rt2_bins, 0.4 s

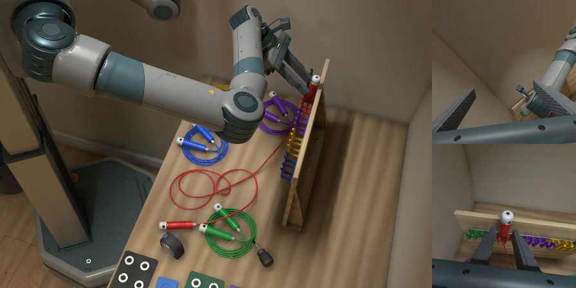R 716 -244 300, 58 -45 -68, -61 -79 1, 36. L 565 -56 641, 64 -71 -29, -75 -51 -41, 128. Camera 181 -1086 1426, 17 53 -83, 95 -31 -1

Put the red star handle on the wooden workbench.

0 132 125 125 128 128 128 184 128 128 128 128 128 128 0
